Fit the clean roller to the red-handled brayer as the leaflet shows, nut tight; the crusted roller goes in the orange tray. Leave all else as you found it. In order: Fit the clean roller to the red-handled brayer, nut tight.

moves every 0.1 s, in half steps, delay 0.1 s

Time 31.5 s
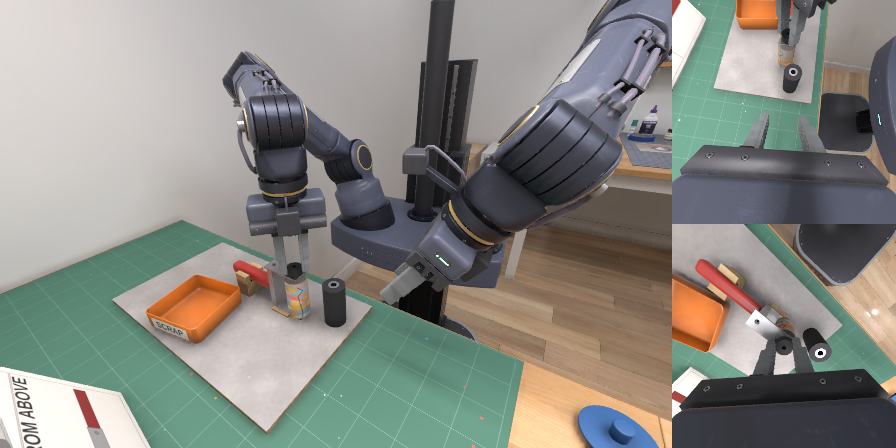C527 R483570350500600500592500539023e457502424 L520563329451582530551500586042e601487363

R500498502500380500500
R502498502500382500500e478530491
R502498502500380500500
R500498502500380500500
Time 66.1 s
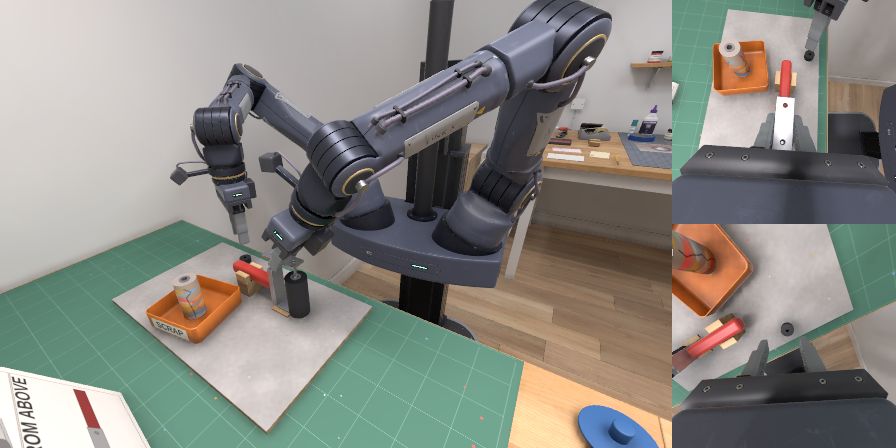C527 R447580393500600499450501587044e442506470 L476570355453582533557500582025e573493360

R502516502
hold
hold
hold
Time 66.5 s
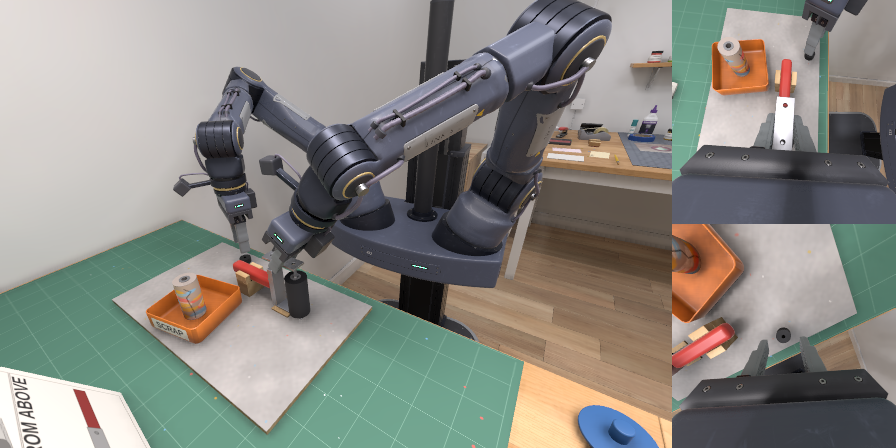C527 R447583393500600500450500587044e441507469 L477570355453582533557500582025e573493360

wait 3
L504500499
hold
L504498499
hold
hold
R502510500 L504504499
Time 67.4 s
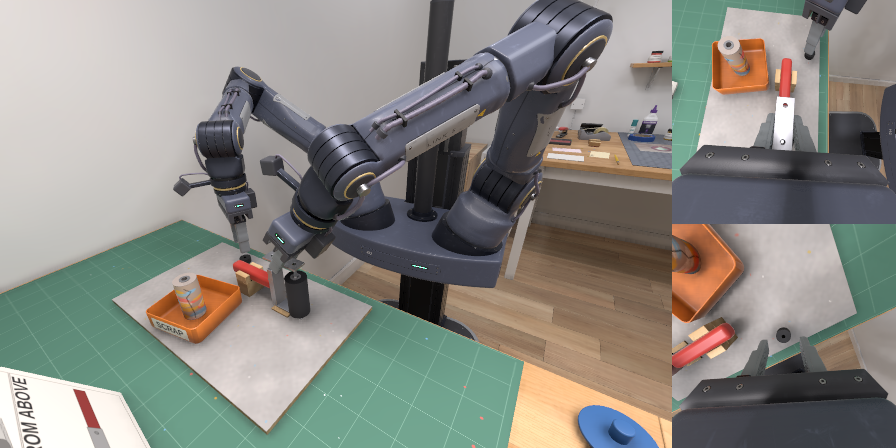C527 R447583393500600500450500587044e441507469 L477570354453582533557500582025e573493360

R504520499 L506508499
R504530499 L504514499
R502536500500500500500 L502514500
R502532500 L502520500
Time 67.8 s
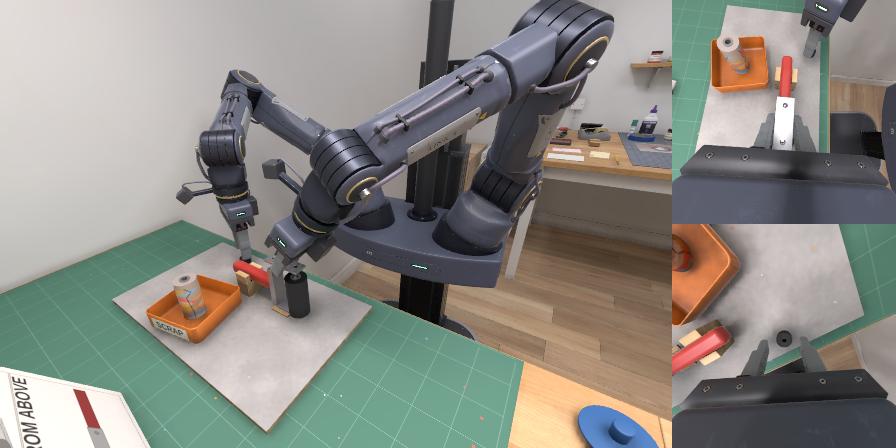C527 R447589393500600500450500587044e439509468 L477571354453582532557500582025e573493360

R502522500 L502526502
R502512500
hold
hold
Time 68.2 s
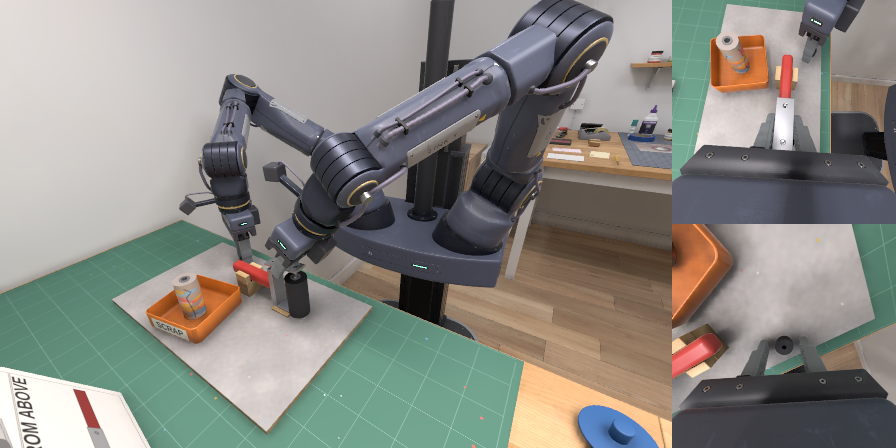C527 R447593393500600500450500587044e438511467 L477572354452582532557501582025e573493359

R500496502500500500460
R500496502500500500460
R502498500500500500460
R502498500500500500460e496506501
R502498500500500500473
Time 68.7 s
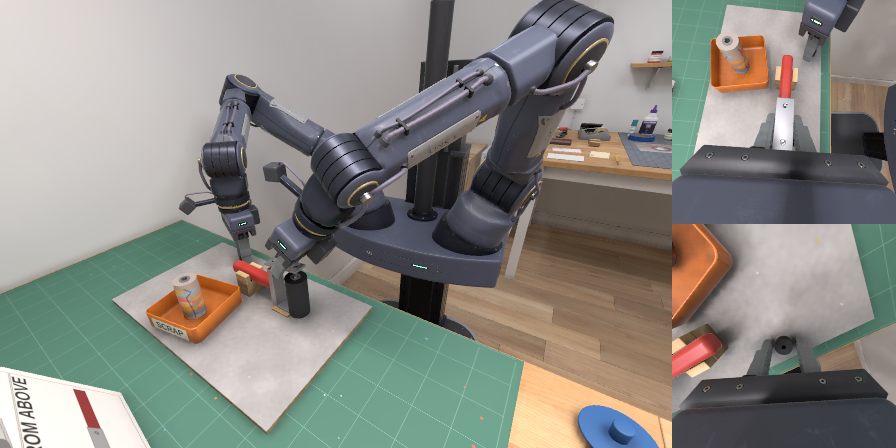C527 R447593393500600500450500587023e438511467 L477572354452582532557501582025e573493359

hold
hold
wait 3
L504510501
L504500501
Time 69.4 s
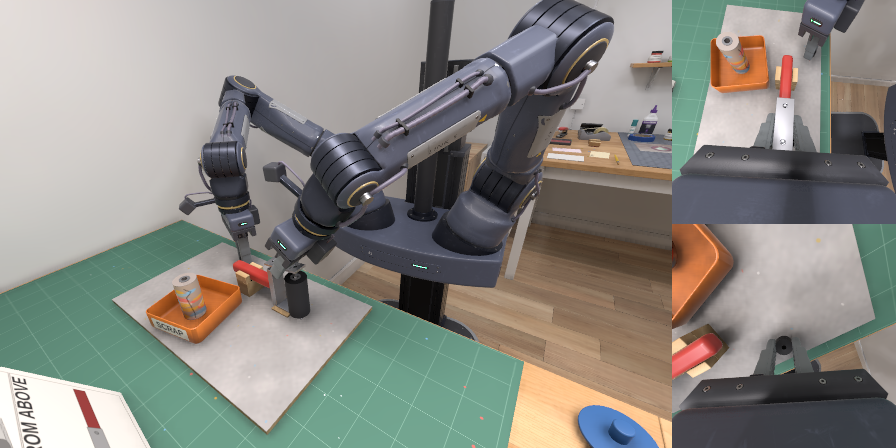C527 R447593393500600500450500587022e438512467 L477572354452582533557500582025e573493359

L504492501
R502498502 L502484500500500500500
L502484502
hold
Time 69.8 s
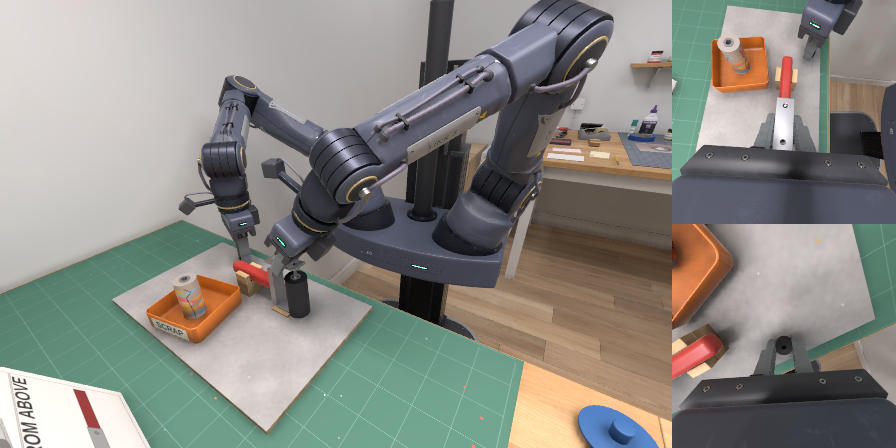C527 R447593393500600500450500587022e438512467 L477570354453582533557500582025e574493360

L502498502
hold
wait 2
L502504502
L502510502
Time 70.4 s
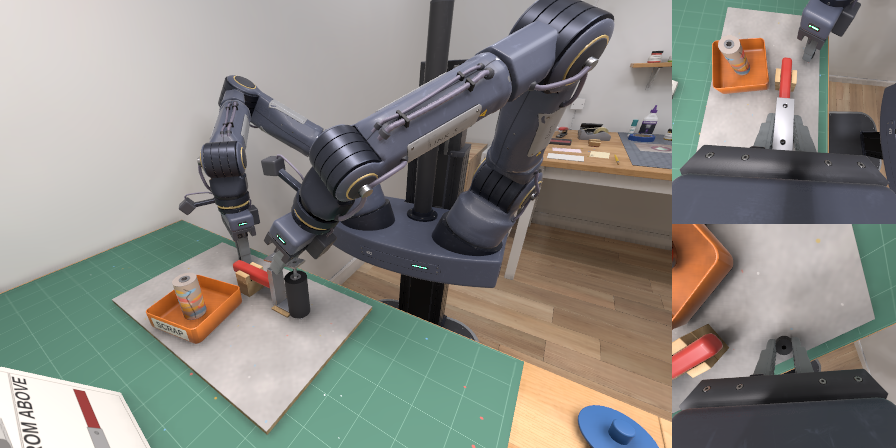C527 R447593393500600500450500587022e438511467 L477570354453582533557500582025e573493360

L502514502
L502516500
L502514500
L504516499500498500500
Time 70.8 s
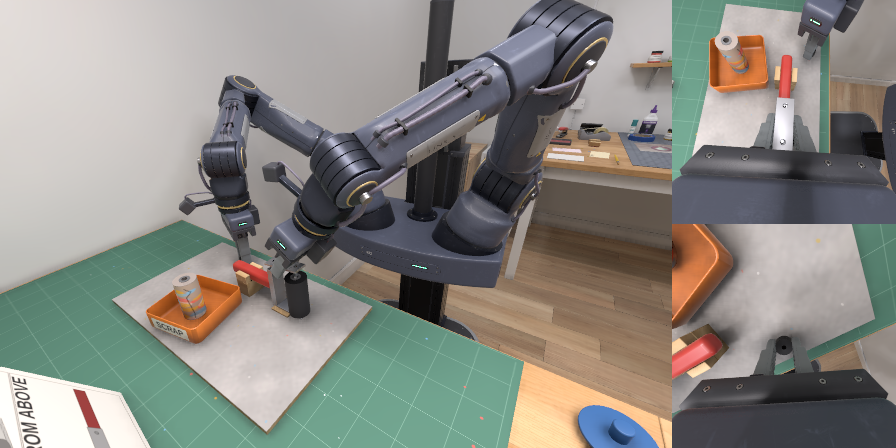C527 R447593393500600500450500587022e438511467 L477573354453582533557500582025e573494359

L502508502
hold
hold
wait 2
L502504500498500498512
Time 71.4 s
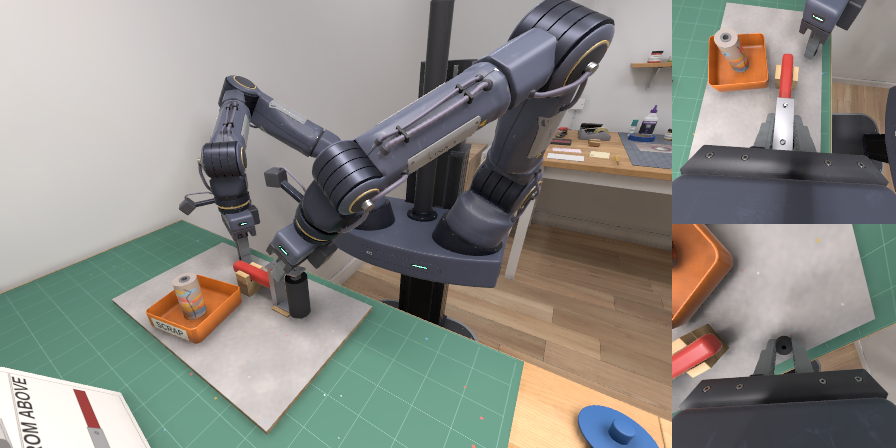C527 R447593393500600500450500587022e438512467 L477574354452581533556500583025e573494359

hold
hold
L502502502500500498500
R502492502 L504492501
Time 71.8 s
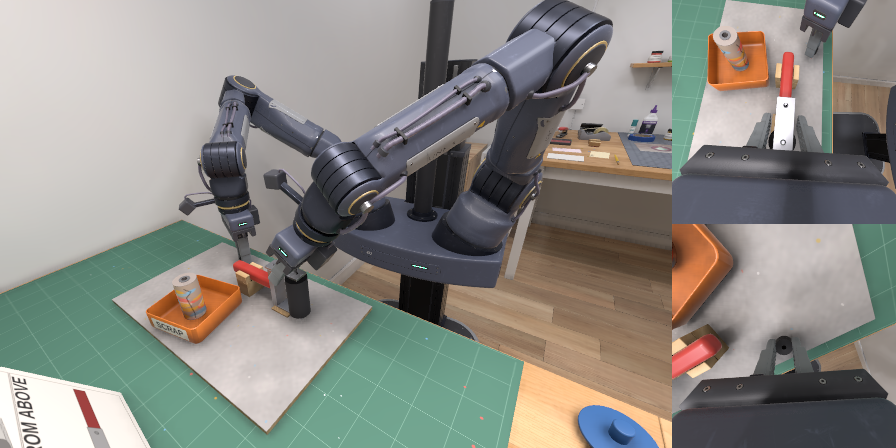C527 R447593393500600500450500587022e438512467 L477575354452582533556500583037e572494359

R502480502 L508482499
R507464495500498502500 L512466488
R516452485500492500500 L519450470
R528448471500484500500 L518460450501494504507
